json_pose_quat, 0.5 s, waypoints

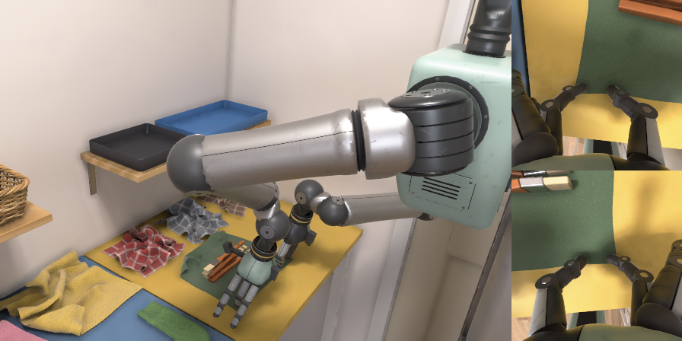R 418 -96 819, 21 -4 -98, -1 -100 4, 29, tips 0 -24 144, 23 103 129, 0 22 147, -23 102 130. L 414 115 819, 21 3 -98, 8 -100 -1, 29, tips 0 24 145, 23 -103 129, 0 -23 147, -23 -99 132. Base. Camera -24 854 1549, 47 -79 -41, -84 -54 8
{"right": {"position": [0.418, -0.096, 0.819], "rotation": [0.019, 0.994, -0.003, 0.107], "gripper": 0.029, "thumb": [0.000, -0.024, 0.144], "index": [0.023, 0.103, 0.129], "middle": [0.000, 0.022, 0.147], "ring": [-0.023, 0.102, 0.130]}, "left": {"position": [0.414, 0.115, 0.819], "rotation": [0.011, -0.993, -0.041, -0.107], "gripper": 0.029, "thumb": [0.000, 0.024, 0.145], "index": [0.023, -0.103, 0.129], "middle": [0.000, -0.023, 0.147], "ring": [-0.023, -0.099, 0.132]}, "base": [0.000, 0.000, 0.000]}

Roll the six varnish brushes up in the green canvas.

{"right": {"position": [0.418, -0.094, 0.816], "rotation": [0.023, 0.994, -0.002, 0.104], "gripper": 0.014, "thumb": [0.000, -0.017, 0.145], "index": [0.023, 0.102, 0.129], "middle": [0.000, 0.014, 0.147]}, "left": {"position": [0.414, 0.113, 0.816], "rotation": [0.015, -0.993, -0.041, -0.106], "gripper": 0.015, "thumb": [0.000, 0.018, 0.145], "middle": [0.000, -0.014, 0.147], "ring": [-0.023, -0.103, 0.129]}}
